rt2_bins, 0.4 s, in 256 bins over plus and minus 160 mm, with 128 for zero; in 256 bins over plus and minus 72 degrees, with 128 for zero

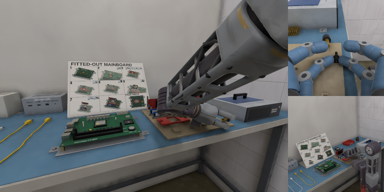R 592 -257 36, 0 -94 -34, -100 0 0, 23, tips 18 -19 130, 18 19 131, -18 12 144, -18 -12 144. Base. Head -19 12. Camera 305 160 214, 92 -32 -22, -32 -95 0

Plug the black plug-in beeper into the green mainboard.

0 128 129 140 128 128 128 209 128 128 128 128 128 128 128 128 128 128 128 128 128 128 128 128 128
